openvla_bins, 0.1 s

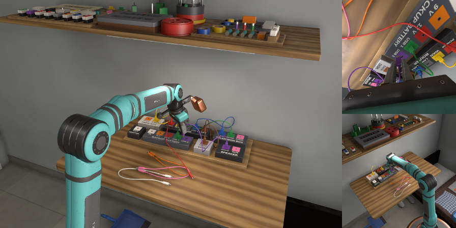R 59 79 1428, 25 77 58, -48 -42 77, 15. Base. Camera 864, 1 -88 -48

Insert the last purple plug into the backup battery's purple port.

131 128 130 130 103 111 13 128 128 128
